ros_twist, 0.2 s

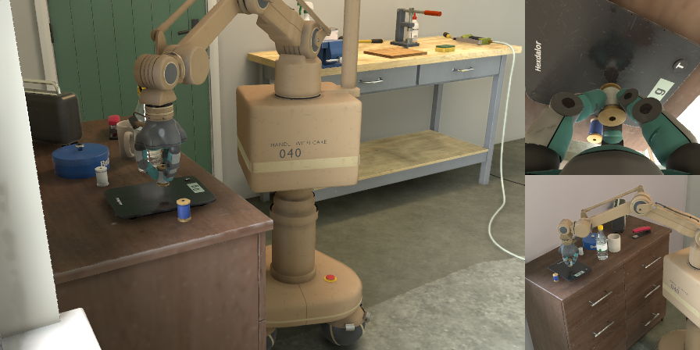R 619 -445 73, 0 0 -100, -11 99 0, 12, tips 0 -18 118, 13 8 121, -14 8 121. Camera 1807 -433 501, -92 16 -35, 18 98 -1

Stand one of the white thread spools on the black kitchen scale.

twist: {linear: {x: 0.001, y: 0.000, z: -0.042}, angular: {x: 0.00, y: 0.00, z: 0.00}}
gripper: {position: 0.000}
thumb: {thumb_x: 0.000, thumb_y: 0.000, thumb_z: 0.000}
index: {index_x: 0.005, index_y: -0.006, index_z: 0.001}
middle: {middle_x: -0.003, middle_y: -0.006, middle_z: -0.002}
